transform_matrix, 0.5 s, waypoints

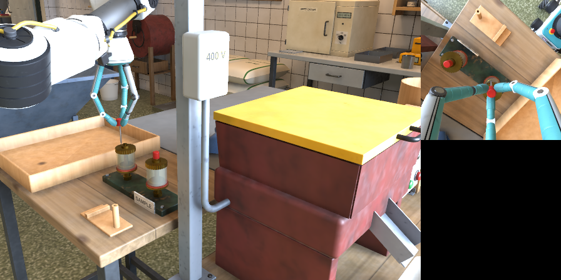R 531 -314 1048, 2 3 -100, -15 99 3, 10, tips 0 -10 198, 11 7 199, -10 6 199. Base. Camera 27 -1099 1348, 68 64 -36, 69 -72 1
matrix: -0.989 -0.145 0.016 0.531 -0.145 0.989 0.030 -0.314 -0.020 0.027 -0.999 1.048; gripper: 0.010; thumb: 0.000 -0.010 0.198; index: 0.011 0.007 0.199; middle: -0.010 0.006 0.199
base: 0.000 0.000 0.000

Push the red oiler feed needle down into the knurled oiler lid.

matrix: -0.922 -0.388 -0.005 0.562 -0.388 0.922 0.002 -0.283 0.004 0.004 -1.000 1.044; gripper: 0.000; thumb: 0.000 0.002 0.194; index: -0.006 -0.003 0.192; middle: 0.006 -0.003 0.192
base: 0.000 0.001 0.000
